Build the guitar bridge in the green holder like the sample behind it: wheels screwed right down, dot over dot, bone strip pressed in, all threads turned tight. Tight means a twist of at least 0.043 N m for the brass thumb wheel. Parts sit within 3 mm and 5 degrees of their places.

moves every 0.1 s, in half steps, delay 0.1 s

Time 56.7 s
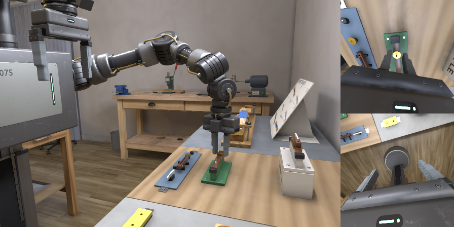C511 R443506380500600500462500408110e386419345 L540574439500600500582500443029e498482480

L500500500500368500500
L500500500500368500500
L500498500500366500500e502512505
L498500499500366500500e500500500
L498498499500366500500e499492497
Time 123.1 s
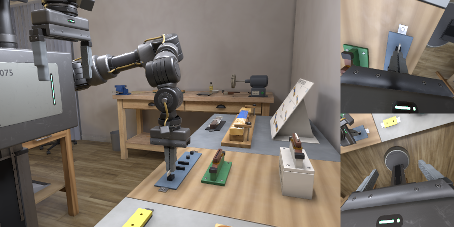C511 R444506380500600500462500408110e386420345 L498576418500600500407500537002e497483475

L551448518
L580468526
L595482531
L603490534
L604490535
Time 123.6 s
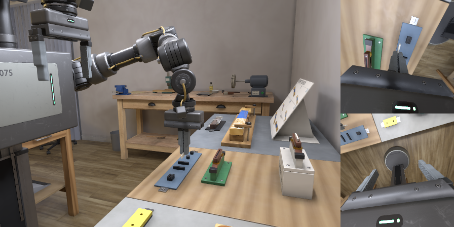C511 R443506380500600500462500408110e386420345 L511565423499600500407499537002e496477479

L599492533
L590494527
L570504523
L542516513
L519520507e501508492
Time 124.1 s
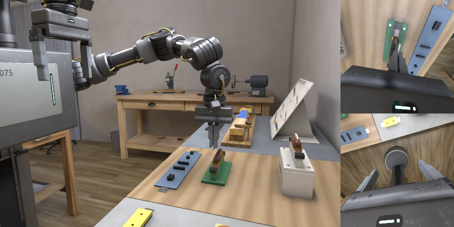C511 R443506380500600500462500408110e386420345 L535564430499600500407499537002e496480476

hold
hold
hold
hold
L500502500
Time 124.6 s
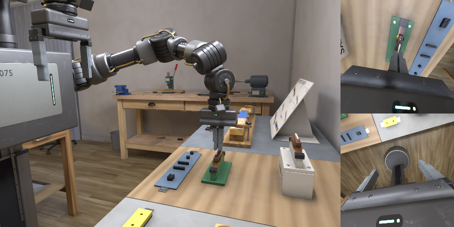C511 R443506380500600500462500408110e385420345 L536566431500600500407500537002e496480476

hold
hold
hold
L500502500
L500506500
L500510500
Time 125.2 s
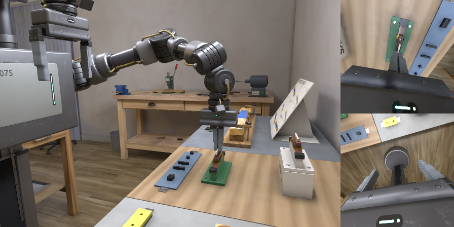C511 R443506380500600500462500408110e385420345 L536567431500600500407500537002e496480476

L498510499
L498508499
L498506499
hold
hold
hold
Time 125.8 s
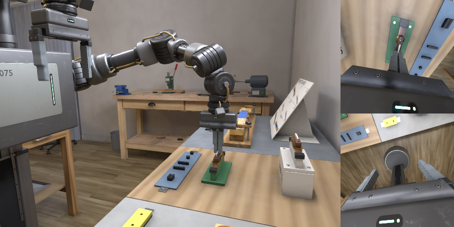C511 R443506380500600500462500408110e386420345 L536569431500600500407500537002e497482476

L500508500
L500514500
L500520500
L500524500
L500528500
L500532500
hold
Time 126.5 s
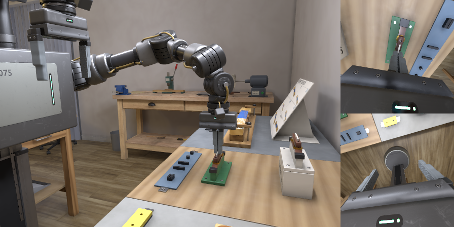C511 R443506380500600500462500408110e386420345 L536569431501600500407501537002e497482476

hold
hold
L500520500
L500512500
L500504500
L500498500
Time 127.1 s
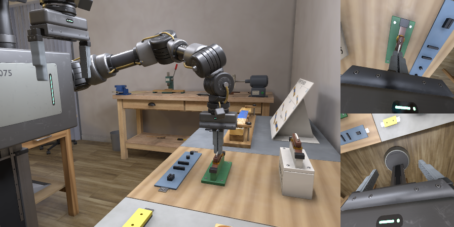C511 R443506380500600500462500408110e386420345 L536569431500600500407501537002e497482476

L500494500
hold
L498494499
hold
hold
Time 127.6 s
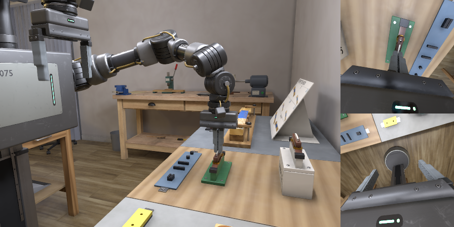C511 R443506380500600500462500408110e385420345 L536568431500600500407500537002e497481476

hold
L500504500
L500506500
L500506500
L500504500
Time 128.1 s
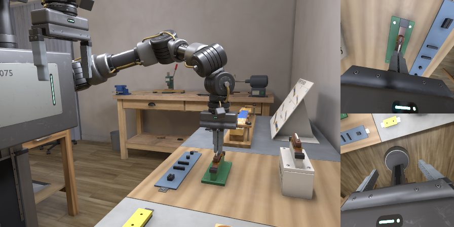C511 R443506380500600500462500408110e385420345 L536569431500600500407500537002e497482476

hold
L500502500
hold
hold
L500502500500500500538
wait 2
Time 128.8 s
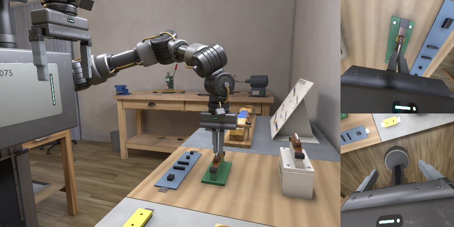C511 R443506380500600500462500408110e385420345 L536569431500600500407500537013e497482476

hold
hold
hold
L500492500
L500476500
L495458502
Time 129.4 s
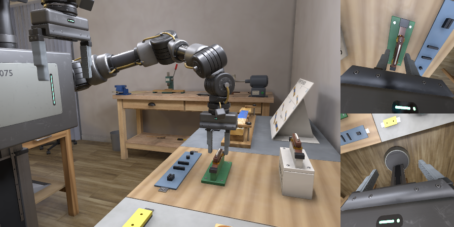C511 R443506380500600500462500408110e385420345 L536569431500600500407500537040e497482476

L486446504
L471442511
L451448519
L440456526e487450555
L436462526e481446553
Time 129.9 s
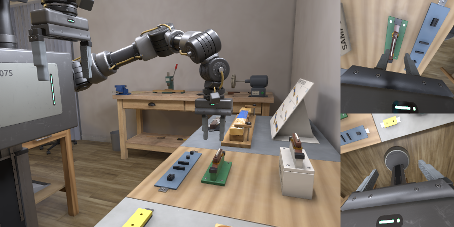C511 R443506380500600500462500408110e386420345 L529556433500600500407500537040e494472484

L443470522e483456543
L456478516
L473486510
hold
hold
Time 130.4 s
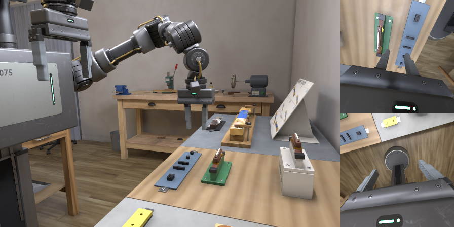C511 R443506380500600500462500408110e386419345 L519550437500600500407500537040e492465491

hold
hold
hold
hold
hold
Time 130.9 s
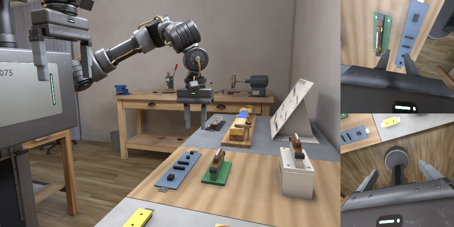C511 R443506380500600500462500408110e386419345 L519550437500600500407500537040e492465491

hold
hold
hold
hold
hold
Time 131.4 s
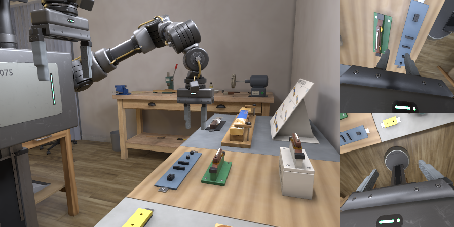C511 R443506380500600500462500408110e386419345 L519550437500600500407500537040e492465491

done
